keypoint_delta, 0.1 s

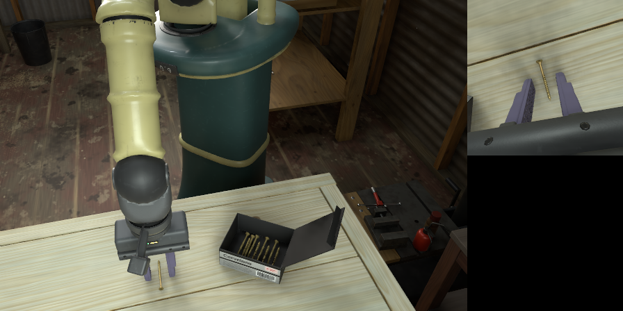R -127 630 439, 0 100 0, -98 0 -20, 30. Camera 1520, 0 64 77, 100 0 0

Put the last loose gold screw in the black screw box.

R499501501501500499501499499
